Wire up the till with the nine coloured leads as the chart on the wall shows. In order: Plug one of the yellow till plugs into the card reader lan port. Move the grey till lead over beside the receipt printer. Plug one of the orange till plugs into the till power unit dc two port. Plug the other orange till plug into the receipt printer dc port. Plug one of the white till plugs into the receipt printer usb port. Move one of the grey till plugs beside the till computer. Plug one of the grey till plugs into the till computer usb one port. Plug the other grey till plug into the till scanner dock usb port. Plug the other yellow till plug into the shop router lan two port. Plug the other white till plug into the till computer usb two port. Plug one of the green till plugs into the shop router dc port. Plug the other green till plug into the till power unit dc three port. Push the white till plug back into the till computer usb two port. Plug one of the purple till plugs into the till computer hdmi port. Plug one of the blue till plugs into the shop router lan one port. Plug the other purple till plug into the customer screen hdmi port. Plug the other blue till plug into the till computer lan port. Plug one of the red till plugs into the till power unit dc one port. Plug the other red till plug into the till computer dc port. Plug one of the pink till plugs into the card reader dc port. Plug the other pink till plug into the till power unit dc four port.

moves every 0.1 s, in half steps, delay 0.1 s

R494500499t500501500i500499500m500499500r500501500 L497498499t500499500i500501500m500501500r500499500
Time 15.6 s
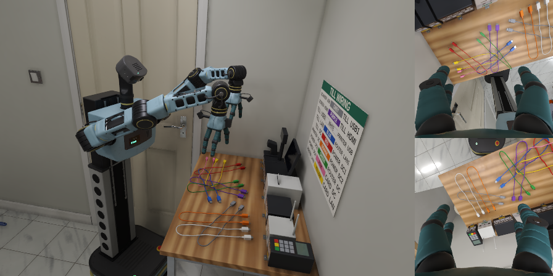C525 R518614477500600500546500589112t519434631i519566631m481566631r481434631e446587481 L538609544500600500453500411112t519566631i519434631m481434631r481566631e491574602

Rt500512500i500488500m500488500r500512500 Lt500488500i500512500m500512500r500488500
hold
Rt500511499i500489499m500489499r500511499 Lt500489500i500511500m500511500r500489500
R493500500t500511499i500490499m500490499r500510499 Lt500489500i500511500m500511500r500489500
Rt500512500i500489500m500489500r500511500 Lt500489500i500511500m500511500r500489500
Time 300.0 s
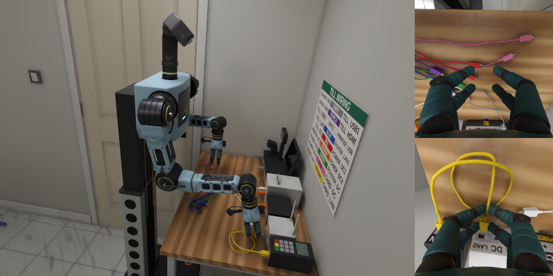C525 R559691441520598492500509600000t519497628i519512630m481513630r481485630e473643461 L523678562500600500515500599031t518523631i519476631m481477631r481523631e461630606

R509500499502500503500
R516500499502502506500
R518500497
R513500498
hold
R502498499
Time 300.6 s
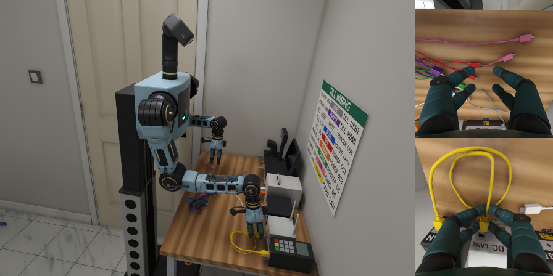C525 R562692441517598492500508600000t519497628i519512630m481513630r481485630e478642460 L523678562500600500515500599031t518523631i519476631m481477631r481523631e461630606

hold
hold
hold
R500498500
R502498499
R503496498
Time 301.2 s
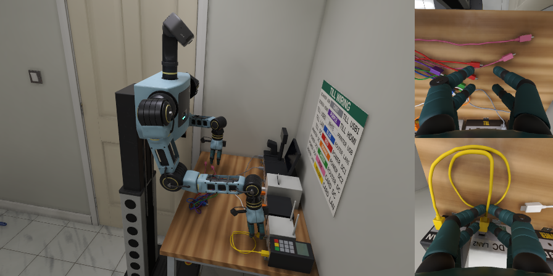C525 R562691441517598492500508600000t519497628i519512630m481513630r481485630e478642460 L523678562500600500515500599031t518523631i519476631m481477631r481523631e461630606

R506498498
R506498498
R506500498
R506498498
R506498498
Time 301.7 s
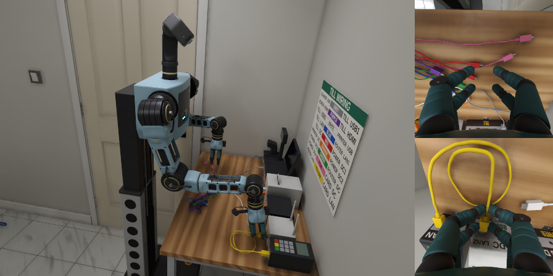C525 R564691440517598492500508600000t519497628i519512630m481514630r481485630e479642460 L523678562500600500515500599031t518523631i519476631m481477631r481523631e461630606

R506498498
hold
hold
hold
R506500498
R508500497
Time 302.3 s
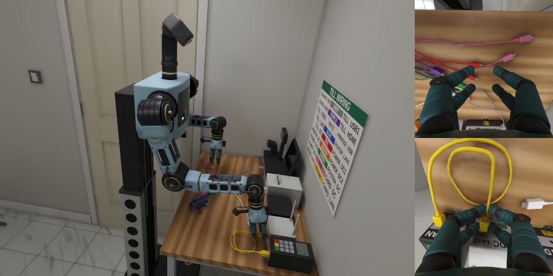C525 R564691440517598492500508600000t519497628i519512630m481514630r481485630e480641460 L523678562500600500515500599031t518523631i519476631m481477631r481523631e461630606

R510500498
R510498498
hold
hold
hold
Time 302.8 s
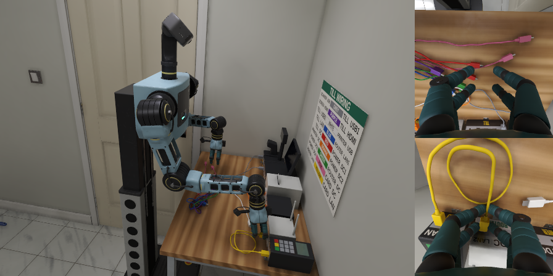C525 R565691440517598492500508600000t519497628i519512630m481514630r481485630e481641459 L523678562500600500515500599031t518523631i519476631m481477631r481523631e461630606

R510500498
R512500496
R515500497
R515500497
hold
hold
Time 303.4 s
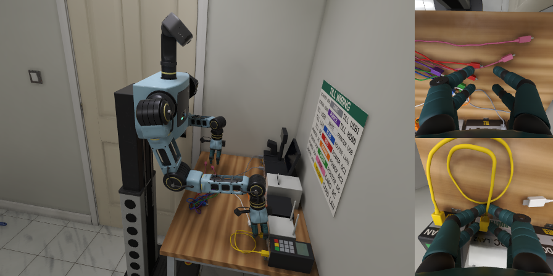C525 R566691440517598492500508600000t519497628i519512630m481514630r481486630e482641459 L522678562501600500515500599031t518523631i519476631m481477631r481523631e461630606

hold
R515500497
hold
R517500496
R515500497
hold
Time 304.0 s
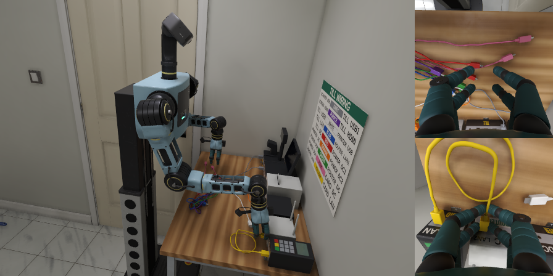C525 R567691440517598492500508600000t519497628i519512630m481514630r481486630e483641459 L523678562500600500515500599031t518523631i519476631m481477631r481523631e461630606

hold
hold
hold
R506498498t499476503i500512502m500510502r500490502
R500498500t499472503i500514502m500512502r500489502
R497500499i500515501m500513501r500488501
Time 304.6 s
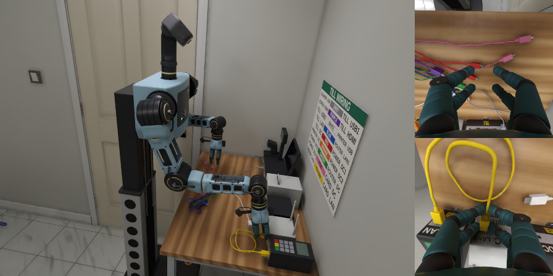C525 R567691440517598492500508600014t519486631i519516631m481517630r481484630e483641459 L523678562500600500515500599031t518523631i519476631m481477631r481523631e461630606

Rt500495500i500505500m500506500r500488501
Rt500504500i500500499m500501500r500490501
R496496498501498502500i500497500m500498500r500492501
R492476498505500511500t500503500
R482454498509504520500r500498500
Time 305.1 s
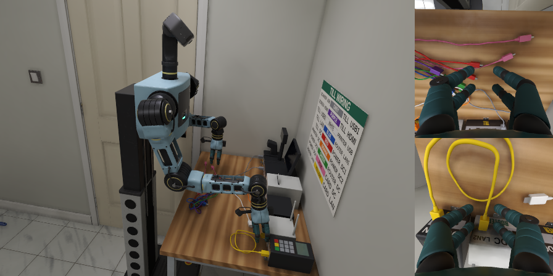C525 R567691440517598493500508600032t518476631i519524631m481524631r481472631e483641459 L523678562500600500515500599031t518523631i519476631m481477631r481523631e461630606

R452440497514524527500r500502500
R417440492515548526500r500505500e490502507
R386456487513570518500r500506500e450514515
R367474480508584512500e417520514
R358490474505592507500e399516523
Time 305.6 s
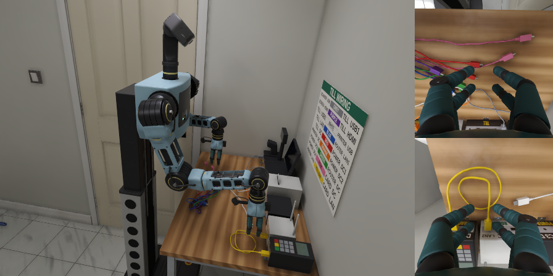C525 R553681439502600499526500596030t518477631i519523631m481523631r481475631e478642461 L523678562500600500515500599031t518523631i519476631m481477631r481523631e461630606

R357498473502594503500e391510522
R359500471499594503500e387504520
R364500472499590503500e385498509
R381500476499578503500e399492505
R406500480501562502500e422488510
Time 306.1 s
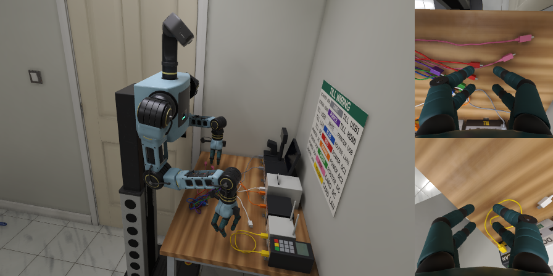C525 R523680433501600500582499557030t518477631i519523631m481523631r481477631e455643464 L523678562500600500515500599031t518523631i519476631m481477631r481523631e461630606

R439500486501540502500
hold
hold
hold
hold
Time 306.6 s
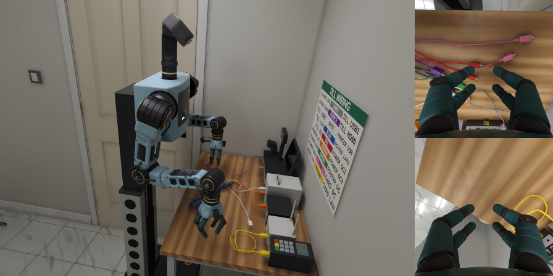C525 R515680432501600500591499542030t518477631i519523631m481523631r481477631e449642466 L523678562500600500515500599031t518523631i519476631m481477631r481523631e461630606

hold
Re497502492
Re491502480
hold
hold
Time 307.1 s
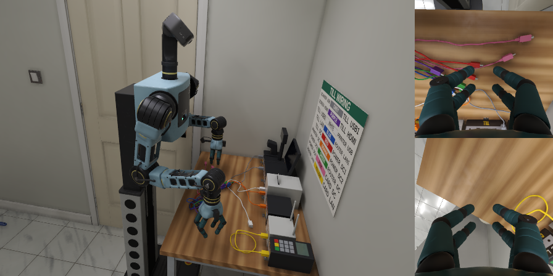C525 R515680432500600500591500542030t518477631i519523631m481523631r481477631e448642464 L523678562500600500515500599031t518523631i519476631m481477631r481523631e461630606

hold
hold
B501501504
B504505516
B508511532
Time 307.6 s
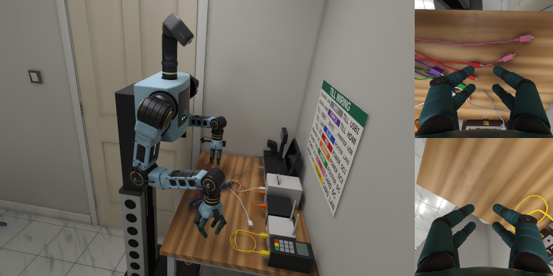C525 R516680432500600500591500542030t518477631i519523631m481523631r481477631e450642464 L523678562500600500515500599031t518523631i519476631m481477631r481523631e460630607

B511516547
B514520559
B515522567
B516523569
B515522566
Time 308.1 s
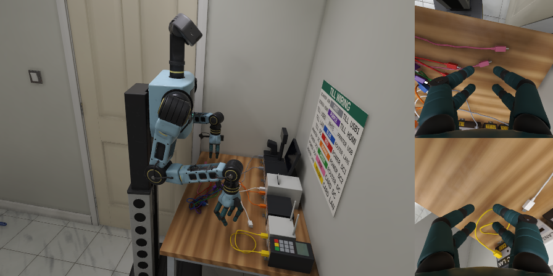C525 R539680455500600500580500560030t518477631i519523631m481523631r481477631e468642474 L520678584500600500494500600031t518523631i519476631m481477631r481523631e448630616

B513520559
B511516548
B508511533
B504505516
hold
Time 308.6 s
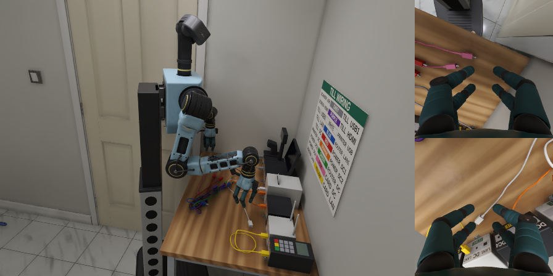C525 R555680480500600500569500573030t518477631i519523631m481523631r481477631e480642483 L513678603500600500477500597031t518523631i519476631m481477631r481523631e438630620

hold
hold
hold
hold
R502496496500516500500
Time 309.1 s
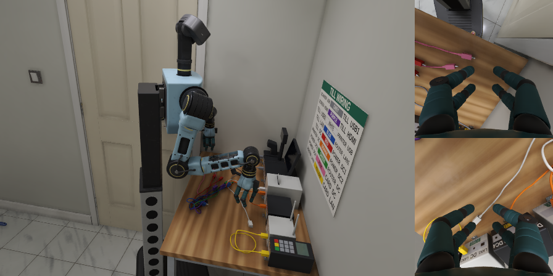C525 R555680479500600500568500573030t518477631i519523631m481523631r481477631e480642483 L513678602500600500477500597031t518523631i519476631m481477631r481523631e439630620

R505492487500534500500
R511488473500558500500e520504511
R518486466500576500500e529506514
R523488460498586501500e535506508
R523496460498586501500e535506508
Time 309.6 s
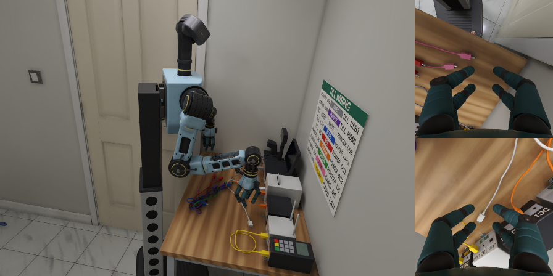C525 R557678475500600500589500546030t518477631i519523631m481523631r481477631e485643486 L513678602500600500477500597031t518523631i519476631m481477631r481523631e439630620

R519516467500568500500e523502506
R511532478500546500500
R505530489499524498500
R501518494
hold
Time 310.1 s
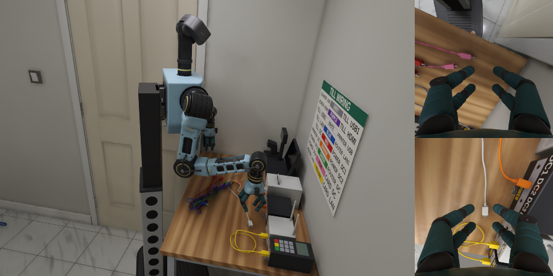C525 R560682470500600500600500509030t518477631i519523631m481523631r481477631e487643487 L513678602500600500477500597031t518523631i519476631m481477631r481523631e439630620

hold
R497500499500500500500
hold
hold
R501520502e495502486
R502542503500498500500e490502475
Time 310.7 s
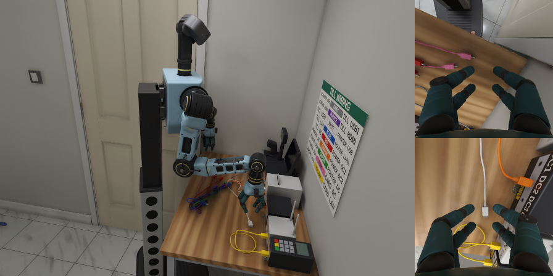C525 R560683470500600500600500508030t518477631i519523631m481523631r481477631e487643486 L513678602500600500477500597031t518523631i519476631m481477631r481523631e439630620

R503562505e489502474
R502570503e491500484
R499568503502498499500e494498495
R498558501
R498538501
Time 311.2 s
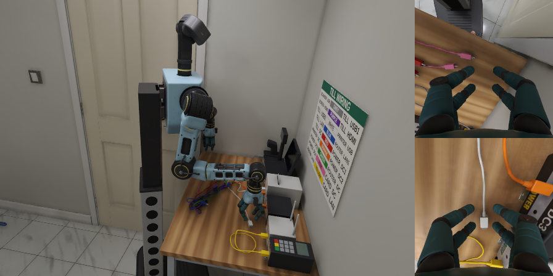C525 R561696471499600500600501510030t518477631i519523631m481523631r481477631e486643483 L513678602500600500477500597031t518523631i519476631m481477631r481523631e439630620

hold
hold
hold
hold
Rt500506500i500495500m500495500r500506500
hold
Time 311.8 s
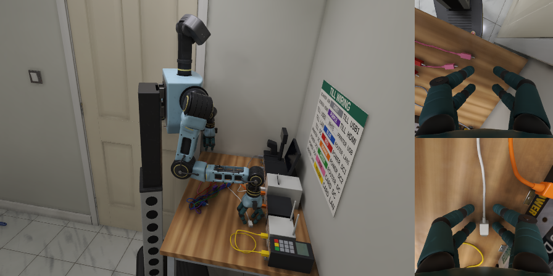C525 R561699471500600500600500510028t518478631i519522631m481523631r481478631e485643483 L513678602500600500477500597031t518523631i519476631m481477631r481523631e439630620

R499500498t500506500i500495500m500495500r500506500
Rt500506500i500495500m500495500r500506500
Rt500506500i500495500m500495500r500506500
Rt500506500i500495500m500495500r500506500
Rt500506500i500495500m500499500r500501500
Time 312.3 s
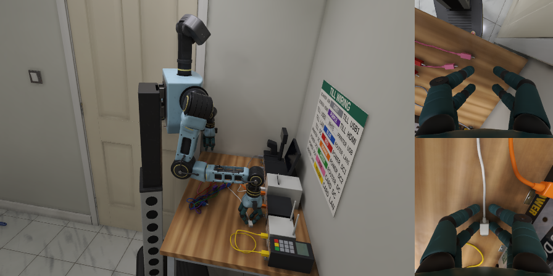C525 R561699471500600500600500510009t518489631i519514631m481516632r481486632e485643483 L513678602500600500477500597031t518523631i519476631m481477631r481523631e439630620

Rt500506500i500495500
Rt500506500i500495500
Ri500495500r500501499
Rt500506499i500494500
Rt500506499i500494499
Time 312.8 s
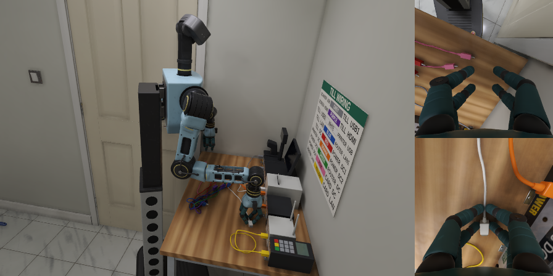C525 R561698471500600500600500510000t518494632i519510632m481517632r481485632e485643483 L513678602500600500477500597031t518523631i519476631m481477631r481523631e439630620

Ri500492499
Rt500509495i500487494m500489496r500511496
Rt500520488i500471483m500472486r500528486
Rt500529479i500459468m500460473r500540473
R499490496t500531477i500457464m500458469r500541469
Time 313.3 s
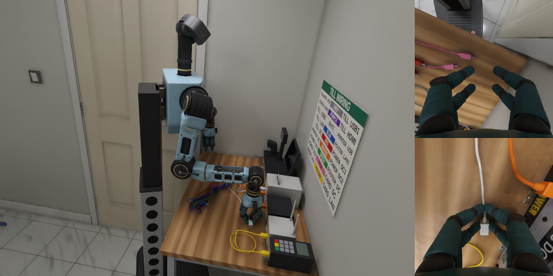C525 R561699471500600500600500510000t519495632i519508632m481515631r481488631e485643483 L513678602500600500477500597031t518523631i519476631m481477631r481523631e439630620

R499468491t500530478i500458465m500458470
R496448483
R495438475t500529479
R494438463
R493444451
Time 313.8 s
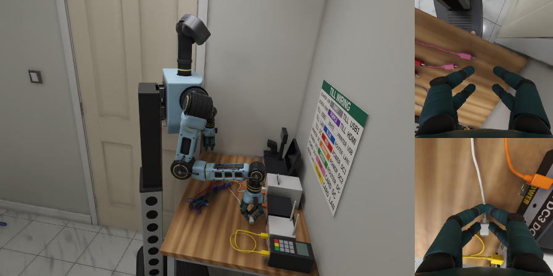C525 R560689467500600500600500510000t519496631i519506631m481514631r481488631e485643482 L513678602500600500477500597031t518523631i519476631m481477631r481523631e439630620

R493454441
R490466434
R491474431
R490480434
R492486447
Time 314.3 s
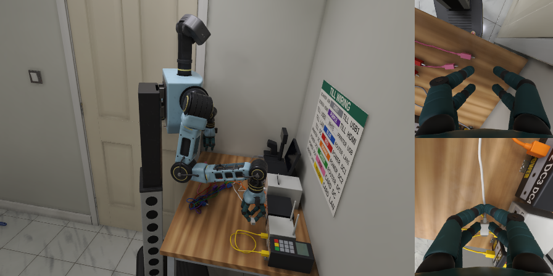C525 R558682454500600500600500510000t519496631i519506631m481514631r481488631e487643475 L513678602500600500477500597031t518523631i519476631m481477631r481523631e439630620

R494492467i500460466
R497496485
hold
hold
R500494517498482501500
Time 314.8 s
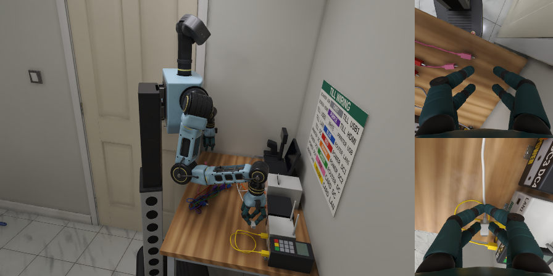C525 R558681450500600500600500510000t519496631i519506631m481514631r481488631e487643473 L513678602500600500477500597031t518523631i519476631m481477631r481523631e439630620

R501488536500462500500
R501478560500436500500
R501472579500418500500
R502470591500408500500
R505470599501402502500
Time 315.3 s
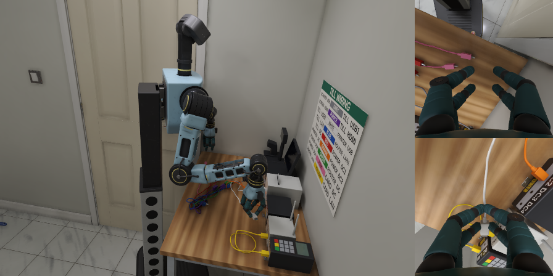C525 R558677462500600499586500550000t519496631i519506631m481514631r481488631e485642469 L513678602500600500477500597031t518523631i519476631m481477631r481523631e439630620

R506472608501400502500e522500472
R512476616503400501500
R518478628503404501500e557502473
R523482635503408501500e583496462
R524484639503410501500e601492464
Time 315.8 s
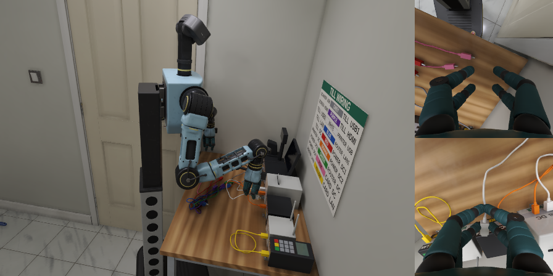C525 R562672487500600499534501594000t519497631i519506631m481514631r481488631e494642463 L513678602500600500477500597031t518523631i519476631m481477631r481523631e439630620

R524488637501414502500e610490482
R524492637503422501500t500528480e605492515
R522496638503430501500
R521502639503446501500
R519508640503462501500
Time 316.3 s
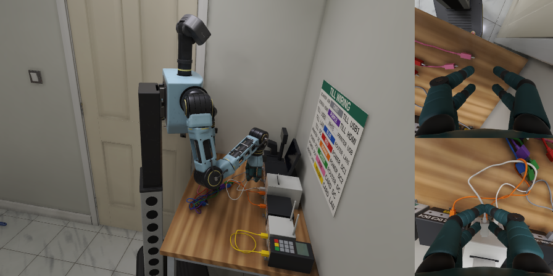C525 R567671515500600498481502598000t519497630i519506631m481514631r481488631e515641466 L513678602500600500477500597031t518523631i519476631m481477631r481523631e439630620

R518516641
R516522640504494499500
R515532638503510498500
R512542633503526498500
R513558620503550498500
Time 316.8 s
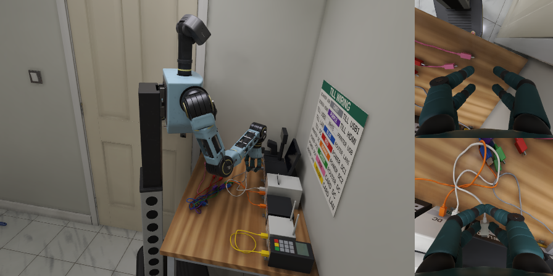C525 R571677543499600499478501598000t519497630i519506631m481514631r481488631e524639486 L513678603500600500477500597031t518523631i519476631m481477631r481523631e439630620

R515570602503568498500
R528570568502562496500e513476564
R537560535502546496500e523478537
R532538512
R517518500503512498500
